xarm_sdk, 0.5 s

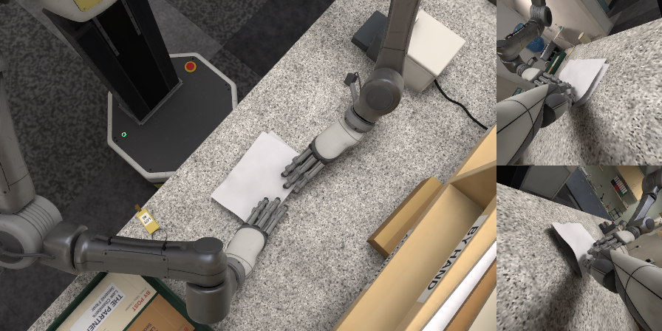R 609 -205 9, 24 11 -96, -29 96 4, 40, tips 30 104 101, 28 155 105, 5 166 110, -19 156 105. L 605 58 8, 24 -11 -96, 32 95 -3, 40, tips 30 -104 102, 29 -155 105, 5 -166 110, -19 -156 105. Camera 623 -233 953, -15 17 -97, 75 66 -1
right.set_servo_cartesian([609.1, -204.7, 8.6, 177.9, 15.2, -163.8])
right.set_gripper_position(325)
right.move_thumb(30.4, 104.4, 101.4)
right.move_index(28.5, 154.8, 104.8)
right.move_middle(4.9, 165.8, 110.4)
right.move_ring(-19.0, 156.2, 104.8)
left.set_servo_cartesian([605.2, 57.7, 8.4, -178.1, 15.3, 162.1])
left.set_gripper_position(327)
left.move_thumb(30.3, -104.3, 101.5)
left.move_index(29.3, -155.1, 104.7)
left.move_middle(4.7, -165.8, 110.4)
left.move_ring(-18.8, -156.5, 105.1)

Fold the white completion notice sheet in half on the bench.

right.set_servo_cartesian([609.3, -204.9, -0.7, 177.9, 15.2, -163.8])
right.set_gripper_position(327)
right.move_thumb(30.6, 104.5, 101.6)
right.move_index(28.6, 154.8, 104.8)
right.move_middle(4.9, 165.7, 110.4)
left.set_servo_cartesian([613.7, 54.8, -2.2, -178.0, 15.1, 159.6])
left.set_gripper_position(330)
left.move_thumb(30.4, -103.9, 101.3)
left.move_index(29.3, -155.0, 104.8)
left.move_middle(4.8, -165.0, 110.5)
left.move_ring(-19.2, -156.1, 105.4)
